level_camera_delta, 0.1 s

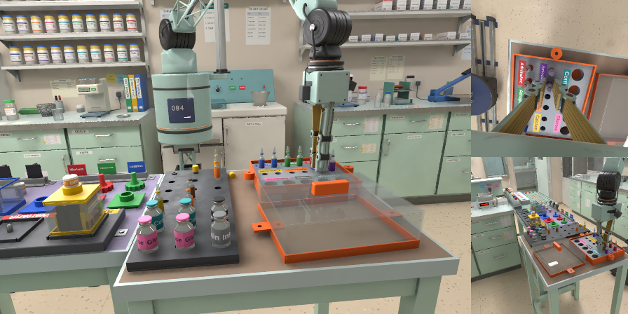R 224 250 772, 0 100 0, 8 0 -100, 20. Base. Camera 306, -1 29 96, 100 3 0

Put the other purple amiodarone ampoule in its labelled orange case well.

R500500500500500500507 B500500500
